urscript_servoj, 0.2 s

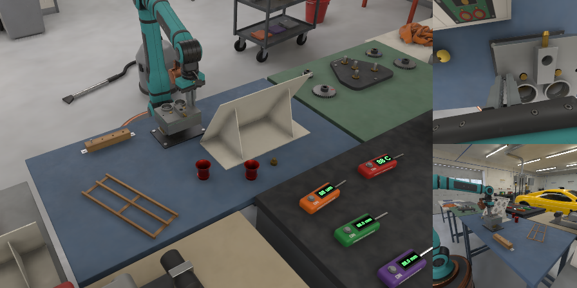R joints -15 -13 111 0 81 165, 510 116 127, 0 0 -100, 49 -87 0, 8. Base. Camera 1912 -6 1030, -77 12 -62, 16 99 0
servoj([-0.2533, -0.2217, 1.9440, -0.0025, 1.4182, 2.8875])
rq_move(237)
set_base([0.000, 0.000, 0.0000])

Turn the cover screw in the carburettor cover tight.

servoj([-0.2526, -0.2215, 1.9439, -0.0026, 1.4185, 2.5904])
rq_move(202)
